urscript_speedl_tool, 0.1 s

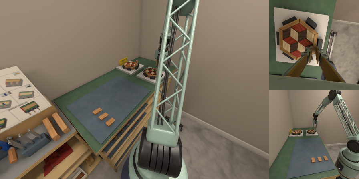R 267 517 883, 0 100 0, 78 0 -62, 15. Base. Head -52 41. Camera 601, 0 66 75, 100 0 0

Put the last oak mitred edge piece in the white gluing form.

speedl(in_tool([0.000, 0.000, 0.000, 0.00, 0.00, 0.00]), a=5)
rq_move(240)
set_base([0.000, 0.000, 0.00])
set_head([0.00, 0.00])
